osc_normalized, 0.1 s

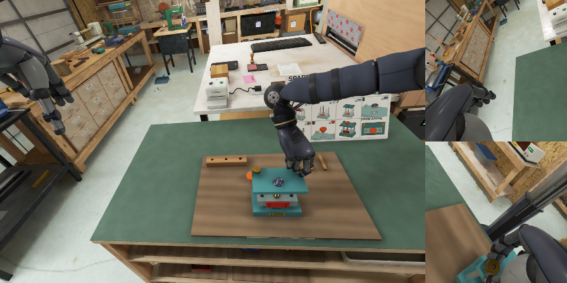R 464 -256 169, 1 0 -100, -100 9 -1, 20, tips 15 28 125, 24 62 126, 6 63 126, -10 41 66, -21 39 60. L 583 221 497, 0 0 -100, -100 0 0, 96, tips 15 12 123, 21 -106 124, 4 -106 125, -13 -107 122, -28 -104 102. Base. Camera 188 97 646, 72 -26 -64, -44 -89 -13

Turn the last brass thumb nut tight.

[0.000, -0.003, 0.001, 0.000, 0.000, -0.155, 0.91, 0.000, 0.033, -0.007, -0.004, -0.011, -0.006, 0.000, -0.008, -0.006, 0.000, 0.000, -0.010, 0.003, -0.001, -0.006, 0.000, 0.000, 0.000, 0.000, 0.000, 0.000, -1.00, 0.000, 0.000, 0.000, 0.000, 0.000, 0.000, 0.000, 0.000, 0.000, 0.000, 0.000, 0.000, 0.000, 0.000, 0.000, 0.000, 0.000, 0.000]
